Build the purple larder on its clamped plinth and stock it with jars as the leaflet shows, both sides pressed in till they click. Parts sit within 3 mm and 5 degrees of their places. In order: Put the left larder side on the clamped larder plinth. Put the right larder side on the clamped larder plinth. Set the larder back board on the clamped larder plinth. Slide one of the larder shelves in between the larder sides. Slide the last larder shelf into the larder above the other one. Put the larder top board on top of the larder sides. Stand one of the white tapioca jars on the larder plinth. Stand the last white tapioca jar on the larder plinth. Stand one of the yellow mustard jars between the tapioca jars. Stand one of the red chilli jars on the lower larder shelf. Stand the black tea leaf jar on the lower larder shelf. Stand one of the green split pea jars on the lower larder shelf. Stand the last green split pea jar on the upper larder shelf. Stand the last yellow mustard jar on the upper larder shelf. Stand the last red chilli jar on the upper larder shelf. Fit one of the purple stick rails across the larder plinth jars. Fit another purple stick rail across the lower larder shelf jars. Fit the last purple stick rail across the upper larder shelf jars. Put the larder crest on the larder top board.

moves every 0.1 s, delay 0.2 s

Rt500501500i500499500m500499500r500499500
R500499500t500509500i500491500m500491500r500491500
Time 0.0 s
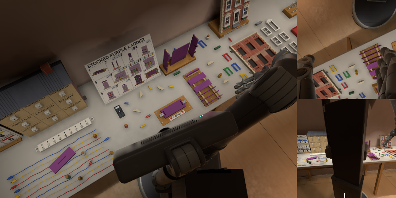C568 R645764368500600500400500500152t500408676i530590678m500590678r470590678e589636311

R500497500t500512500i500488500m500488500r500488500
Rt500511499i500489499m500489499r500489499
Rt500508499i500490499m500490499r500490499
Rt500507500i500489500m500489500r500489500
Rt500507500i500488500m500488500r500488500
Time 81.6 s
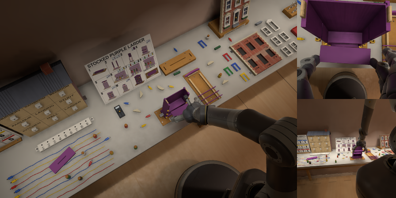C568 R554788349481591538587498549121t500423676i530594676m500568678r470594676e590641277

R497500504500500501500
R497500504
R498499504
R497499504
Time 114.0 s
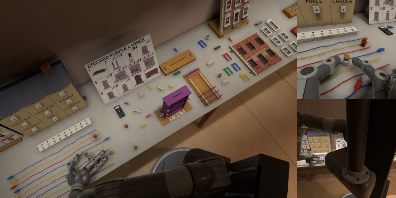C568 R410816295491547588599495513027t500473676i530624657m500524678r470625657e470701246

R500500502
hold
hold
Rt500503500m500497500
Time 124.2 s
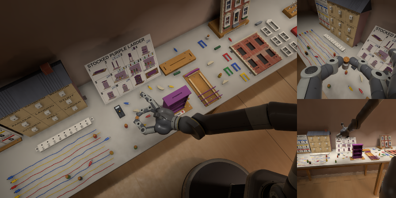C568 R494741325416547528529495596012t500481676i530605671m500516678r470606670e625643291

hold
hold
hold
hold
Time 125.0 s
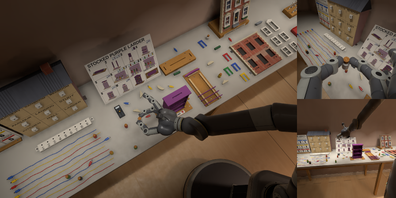C568 R496741325416547528529495596012t500481676i530605671m500516678r470606670e627643290

R508504498499502499500
R516507496498504498500
R524511494498506496500
R532518493496509495500
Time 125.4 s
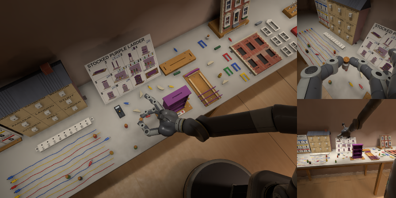C568 R500743324418549530532496595012t500481676i530605671m500516678r470606670e627642287

R537524493494512496500
R540531497491515497500
R540536501490516498500
R537540505489516499500
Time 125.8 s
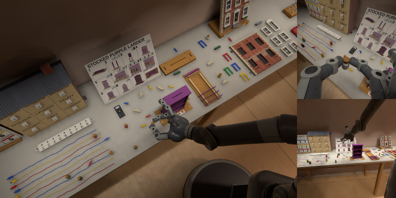C568 R513751321426555537545501589012t500481676i530605671m500516678r470606670e627638280

R533543508489517500500
R530545512491517500500
R528546515493516500500
R525546518495516500500
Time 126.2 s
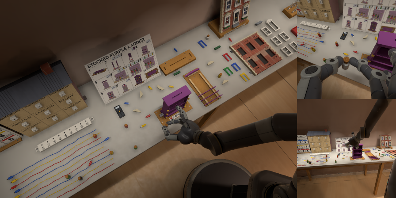C568 R531772325438563546568516571012t500481676i530605671m500516678r470606670e625644290

R522546522498515500500
R518546526503513499500
R516545529508510498500e480550539
R513540530513507497500e480552535
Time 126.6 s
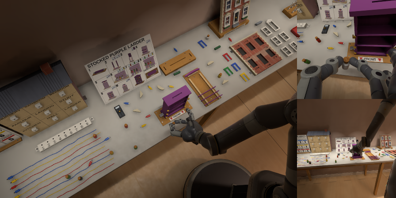C568 R541791333447565555581519556012t500481676i530605671m500516678r470606670e621655303

R510532529516504496500
R505522523515501497500
R503514518513499497500
R502507513510499498500
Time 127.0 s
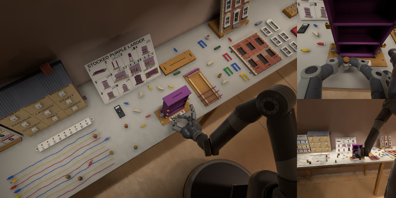C568 R547808347455554572586503551012t500481676i530605671m500516678r470606670e611681320

R501503508506500499500
R499501503503500500500
hold
hold
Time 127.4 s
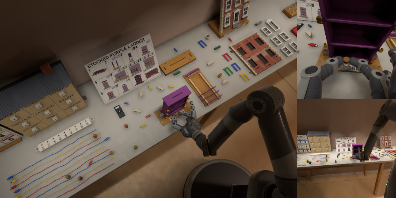C568 R547810351456547576585496552012t500481676i530605671m500516678r470606670e609686322

R497500505
R493500511
R491501514
R491501515
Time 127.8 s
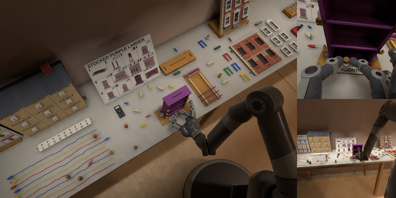C568 R546810352456547577585496552012t500481676i530605671m500516678r470606670e609687322

R493502511
R496502507
R498501504
hold
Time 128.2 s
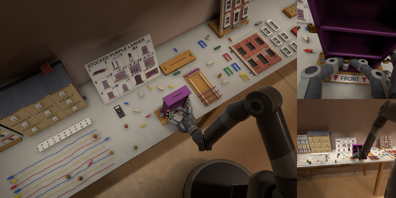C568 R543811358456547576585496552012t500481676i530605671m500516678r470606670e608687322

hold
R500500499
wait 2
R500500499
hold
R500500499
hold
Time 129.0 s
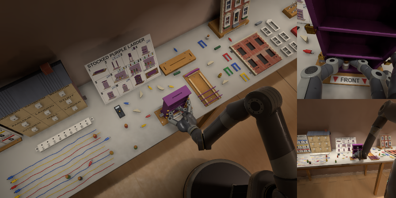C568 R542811358456547576585496552012t500481676i530605671m500516678r470606670e608687322

hold
R500501500t500503499m500495498
Rt500501500m500498500
Rt500499500m500501500
R501501499t500498500m500502500
R502501498t500497500m500503500
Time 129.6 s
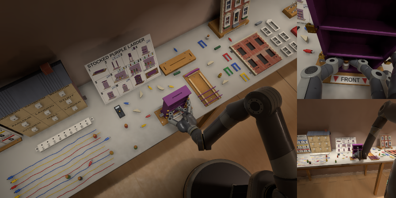C568 R542811358456547576585496552013t500480676i530605671m500517678r470606670e608688322

R503500496t500497500
R504499492t500498500i500502499m500503500r500502499
R506499490i500511493r500510493
R507500489i500513492m500501500r500513491
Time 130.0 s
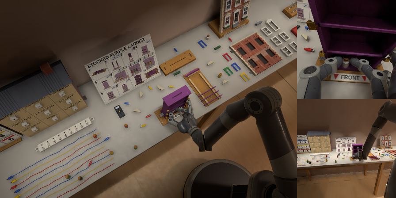C568 R544811356456547576585496552019t500477676i530605671m500520679r470606670e608688322

R506500491i500513491r500513491
R503500495i500510492r500510492
Rr500507495
R500500500i500504496
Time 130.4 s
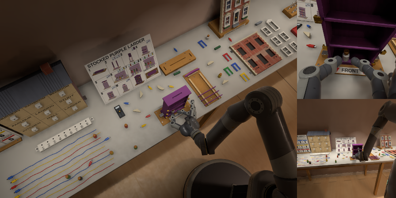C568 R546811352456547576585496552020t500477676i530619662m500521678r470619661e608688323

Ri500502498
R501500500t500505500i500502499m500495500
R505503502502500499500m500494500
R511505505505500499500t500505500m500494500
R515507508507500500500t500501499m500498499
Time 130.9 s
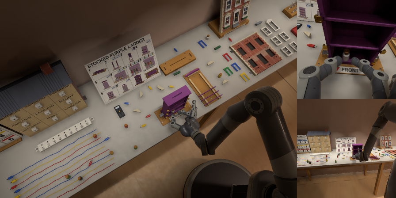C568 R546811352456547576585496552019t500478676i530624657m500520679r470624657e608688323

R516508509507500500500t500504499i500497503m500494498r500498501
R513507509506500500500t500503500i500499500m500498500r500500499
R508505510505501500500t500502500i500499501m500496499r500499500
R501503512503501500500t500503499i500497503m500495498r500495504
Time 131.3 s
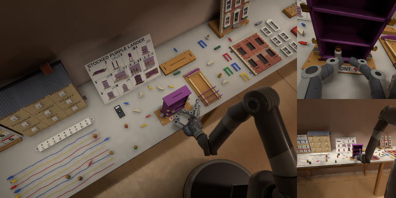C568 R553814356456540581585490551007t500483675i530624658m500513677r470623658e610696326

R494501513t500501500i500504496m500501500r500502499
R491500510500499500500i500503497m500502501r500502499
R490499507500498500500
R489499505500495500500r500501499
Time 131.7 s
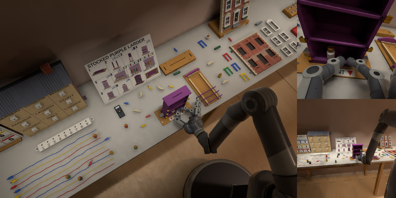C568 R553815360457537582586488550002t500485675i530622660m500510676r470621660e610698327

R488499504500492500500
R488500502
R489500500
R493500500
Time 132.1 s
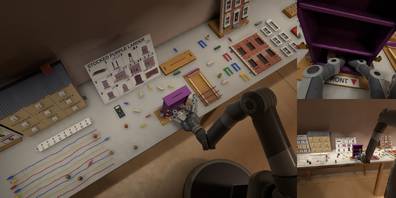C568 R547815363450536579581487557004t500485675i530625657m500513678r470625657e608696326

hold
R505500499500503500500
R510500496500506500500
R512499489500505500500
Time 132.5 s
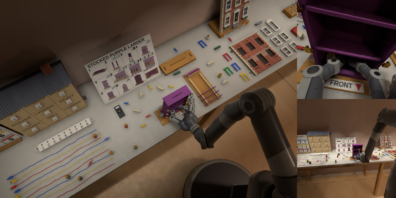C568 R545815363450537579581488557004t500485676i530625657m500513678r470625657e607696325

R514499484500504500500
R514499480500503500500
R513499478500503500500
R510499482
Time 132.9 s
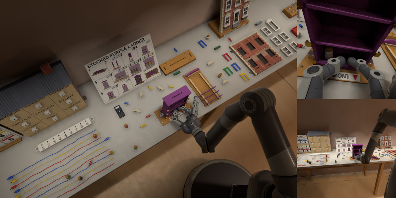C568 R551815358456537582585488551005t500485676i530625657m500513678r470625657e609698326

R507499488501501500500
R503500495501501500500
hold
R500500500
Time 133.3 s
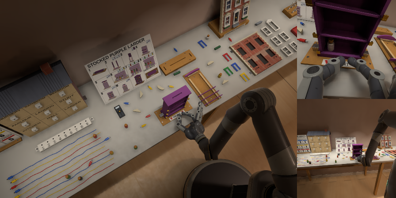C568 R555814351458537583586487549005t500485676i530625657m500513678r470625657e610699327

hold
hold
hold
R506497503497500499500t500491500m500509500
R514493506495500498500t500488500m500512500
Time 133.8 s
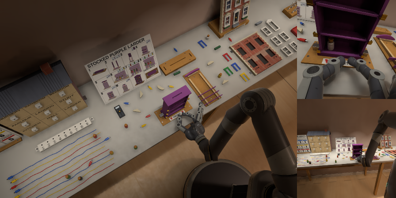C568 R555814351459536583587487548005t500485676i530625657m500513678r470625657e610700327

R524487510491500496500
R532484513488500495500e527444484
R536481514486499494500e537442479
R537481515486499493500e536443474
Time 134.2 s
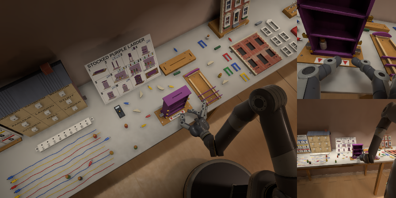C568 R563811354461546579586489549025t500475676i530625657m500523678r470625657e614689325

R536481515486499493500e529446468
R534482514486499494500
R529485511488499495500
R520490508492499496500
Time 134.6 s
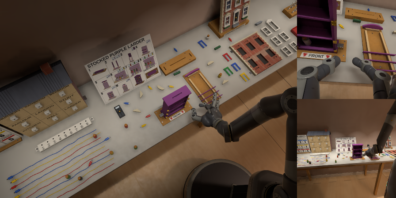C568 R579803360465565568585492552028t500473676i530625657m500525678r470625657e628665314

R510495505495500497500
R503498502
R501499501
hold
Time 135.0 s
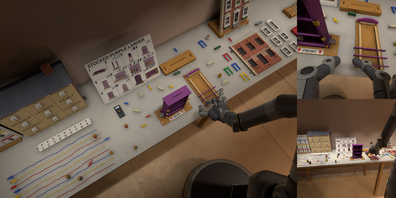C568 R587799363468573560584493554028t500473676i530625657m500525678r470625657e634655305

R500500500
hold
B501500499
B507500491
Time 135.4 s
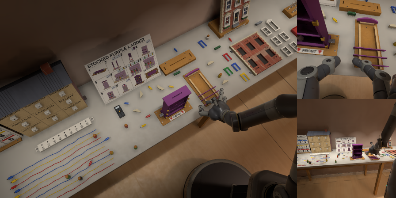C568 R587799363468573560584493553028t500473676i530625657m500525678r470625657e634655305

B518500478
R499501501 B530499464
B540498452
R500501501 B548498442
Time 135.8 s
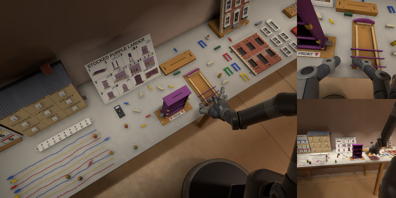C568 R588799369472573562588493548028t500473676i530625657m500525678r470625657e632655308

R501500501 B554497435
B558496430
B559496430
B557496433
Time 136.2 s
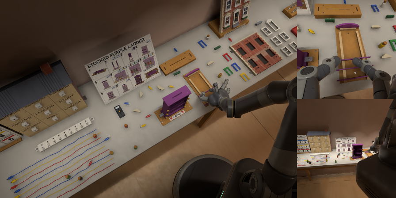C568 R594799386483573566594493532028t500473676i530625657m500525678r470625657e627655317

B553497437
B546497445
B538498455
B528499469
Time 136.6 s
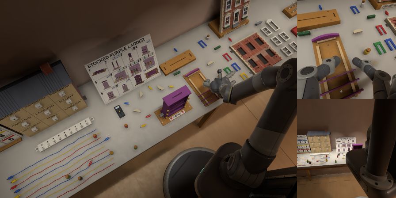C568 R606800407498574568599493510028t500473676i530625657m500525678r470625657e622655333

B516499482
R499499499
hold
hold
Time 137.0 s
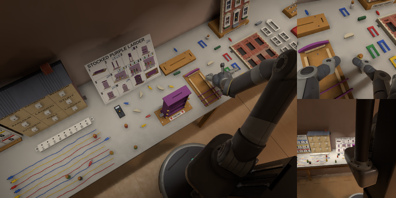C568 R609800412502574568600493504028t500473676i530625657m500525678r470625657e621655338

hold
R500501510 B500500500
R500502522
R499504537501501500500
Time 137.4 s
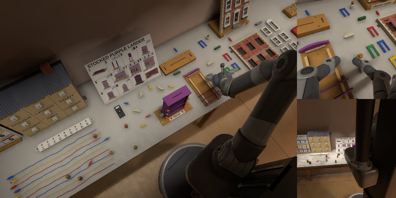C568 R609799414502573568600493504028t500473676i530625657m500525678r470625657e621655339

R499505550501502501500
R499505558
R499504561501501500500
R499505562501502500500
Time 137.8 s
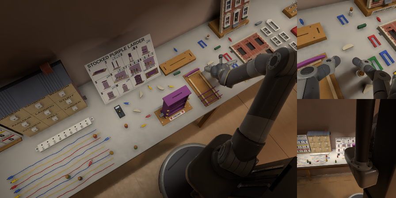C568 R609801431502573569600494502028t500473676i530625657m500525678r470625657e620660344

R499505562
R500504562501502500500
R500503562
R502500558498502500500
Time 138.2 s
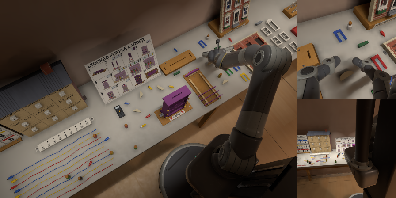C568 R609804459504572569600495500028t500473676i530625657m500525678r470625657e614670355

R504495551495502499500
R503492538494501499500
R502492525494501499500
R503494512
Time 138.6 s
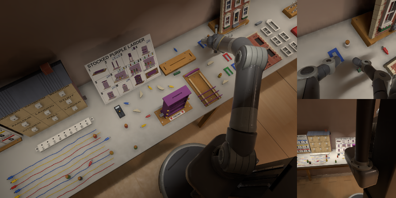C568 R611804483505576565600495498028t500473676i530625657m500525678r470625657e603683365

hold
R500500500500500499500
R500500500
hold
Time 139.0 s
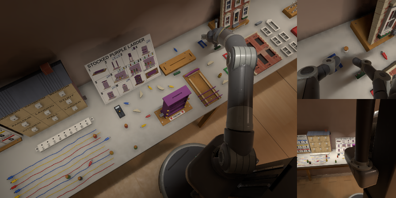C568 R612802487506579561600494498028t500473676i530625657m500525678r470625657e596687368

hold
hold
hold
R500499500
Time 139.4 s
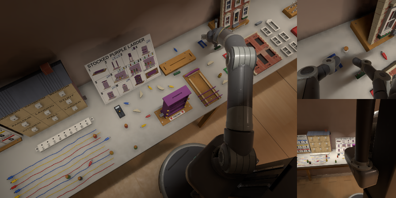C568 R612802488506579561600494498028t500473676i530625657m500525678r470625657e595687368

hold
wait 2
R500504503
R500509508
R500514513
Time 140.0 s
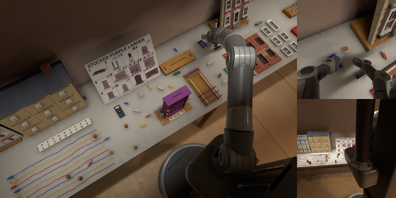C568 R612802488506579561600494498028t500473676i530625657m500525678r470625657e595687368

R500517516
R500517515
R500514513
R500512511
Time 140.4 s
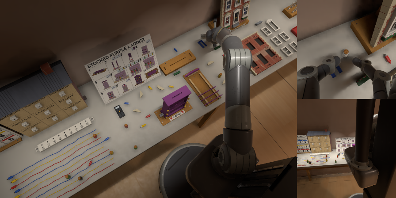C568 R612808493506579561600494498028t500473676i530625657m500525678r470625657e595696371

R501511509
R500510507
R500507506
R500504503
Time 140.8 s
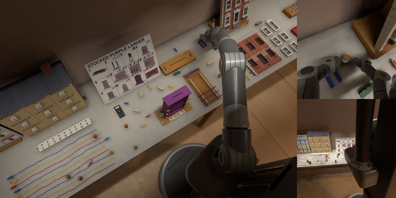C568 R612814498506579561600494498028t500473676i530625657m500525678r470625657e594706373

hold
hold
hold
Rt500504500m500496500
